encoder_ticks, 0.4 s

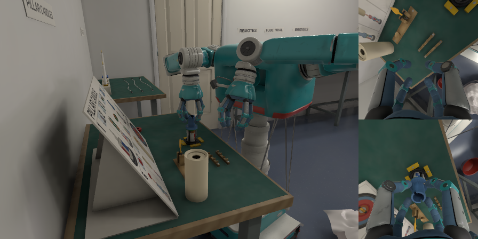R joints 91 11 -60 68 81 -100 -16, 474 50 96, 0 1 -100, 2 100 1, 41, tips 0 -27 122, 28 0 122, 0 27 122, -28 0 123. L joints 88 69 -71 121 -100 84 -39, 470 241 127, 34 4 -94, -33 -93 -16, 41, tips 0 27 123, 28 0 123, 0 -27 123, -27 0 123. Torso joints 344. Camera 941 646 366, -54 -77 -34, -82 58 -3
3087,2177,1365,2826,2968,911,1871,41,0,-27,122,28,0,122,0,27,122,-28,0,123,3049,2834,1241,3423,916,3004,1604,41,0,27,123,28,0,123,0,-27,123,-27,0,123,344

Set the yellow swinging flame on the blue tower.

3090,2259,1393,2899,2964,888,1919,42,0,-27,123,27,0,123,0,28,123,-28,0,123,3129,2576,1171,3096,924,3133,1545,41,0,28,123,28,0,123,0,-27,123,-28,0,123,344
